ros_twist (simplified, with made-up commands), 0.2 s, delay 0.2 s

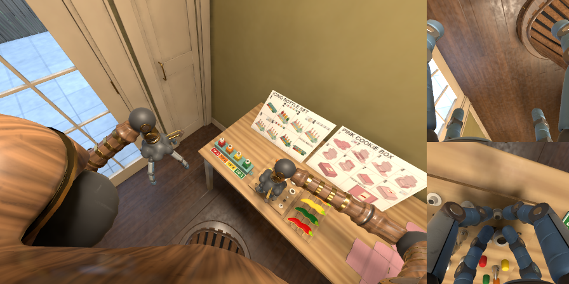R 448 -183 52, 0 0 -100, 86 52 0, 29, tips 0 -24 179, 24 0 179, 0 24 179, -24 0 179. L 365 340 268, -1 0 -100, 0 -100 0, 195, tips 0 110 179, 110 0 179, 0 -110 179, -110 0 179. Base. Camera 103 21 934, 53 16 -83, 29 -96 0

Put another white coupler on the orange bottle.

right_twist: {linear: {x: 0.003, y: 0.001, z: -0.040}, angular: {x: 0.00, y: 0.00, z: 0.00}}
right_gripper: {position: 0.029}
right_thumb: {thumb_x: 0.000, thumb_y: 0.000, thumb_z: 0.000}
right_index: {index_x: 0.000, index_y: 0.000, index_z: 0.000}
right_middle: {middle_x: 0.000, middle_y: 0.000, middle_z: 0.000}
right_ring: {ring_x: 0.000, ring_y: 0.000, ring_z: 0.000}
left_twist: {linear: {x: 0.000, y: 0.000, z: 0.000}, angular: {x: 0.00, y: 0.00, z: 0.00}}
left_gripper: {position: 0.195}
left_thumb: {thumb_x: 0.000, thumb_y: 0.000, thumb_z: 0.000}
left_index: {index_x: 0.000, index_y: 0.000, index_z: 0.000}
left_middle: {middle_x: 0.000, middle_y: 0.000, middle_z: 0.000}
left_ring: {ring_x: 0.000, ring_y: 0.000, ring_z: 0.000}
cmd_vel: {linear: {x: 0.000, y: 0.000}, angular: {z: 0.00}}
